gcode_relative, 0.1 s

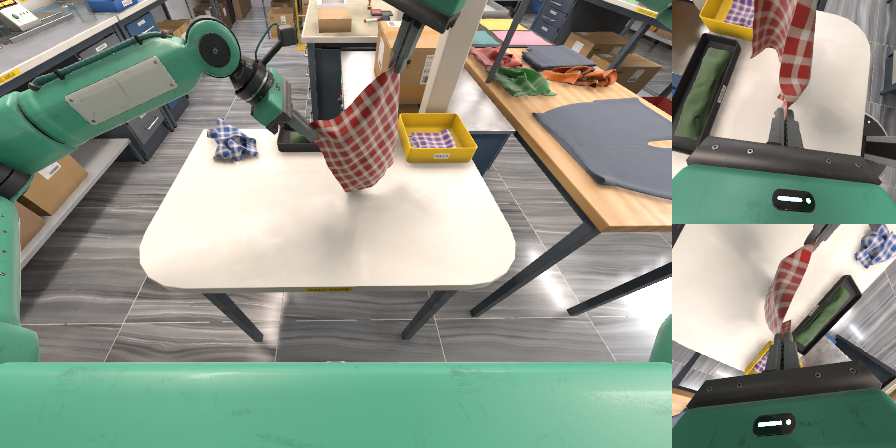R 628 -111 316, 15 19 -97, 58 78 24, 2. L 593 53 199, 14 -62 -77, -99 -12 -9, 2. Base. Head 0 52. Camera 131 0 488, 61 0 -79, 0 -100 0

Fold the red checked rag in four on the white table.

T1 G91 G1 X0.8 Y0.5 Z-2.3 A1.4 B0.6 C-3.7 S0.0
T2 G91 G1 X3.7 Y5.4 Z4.6 A2.6 B-0.2 C0.0 S0.0
